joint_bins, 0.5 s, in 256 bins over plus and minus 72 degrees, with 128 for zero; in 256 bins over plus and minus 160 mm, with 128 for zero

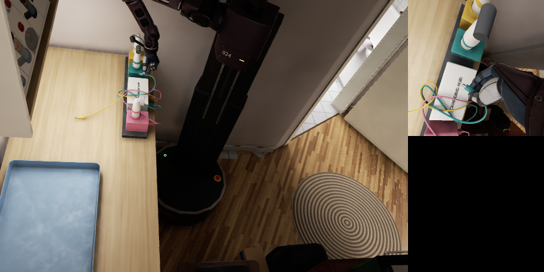R joints -25 98 -76 127 -35 -27 -59, 68 -357 156, 64 11 -76, -77 7 -64, 6, tips 14 31 103, 20 50 105, 5 50 104, -8 36 47, -18 35 42. Torso joints 920. Base. Camera 1213 37 1290, -64 -2 -77, -32 92 24

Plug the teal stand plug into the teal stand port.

125 121 126 129 127 118 119 0 128 128 128 128 128 128 128 128 128 128 128 128 128 128 128 128 128 128 128
